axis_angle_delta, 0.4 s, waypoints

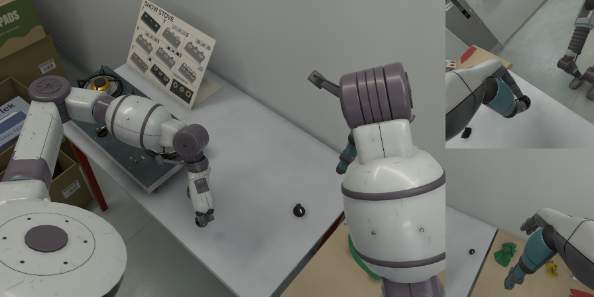R 718 -173 581, 0 1 -100, 100 0 0, 119, tips 21 -14 152, 30 130 154, 6 130 155. L 524 127 103, 0 -2 -100, 30 95 -2, 0, tips 21 -44 153, 24 -73 155, 9 -56 79. Base. Camera 188 -366 1183, 40 48 -78, 77 -63 1

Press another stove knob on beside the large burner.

right position: -0.1 0.1 0.1; rotation: -0.80 -0.59 0.06 0.1; thumb: 0.0 0.0 0.0; index: 0.0 0.0 0.0; middle: 0.0 0.0 0.0
left position: -1.8 15.8 4.4; rotation: 0.01 0.08 1.00 16.9; thumb: 0.2 -1.4 -0.4; index: 0.2 1.3 -0.4; middle: 0.0 0.0 0.0
base: 0.0 0.0 0.0
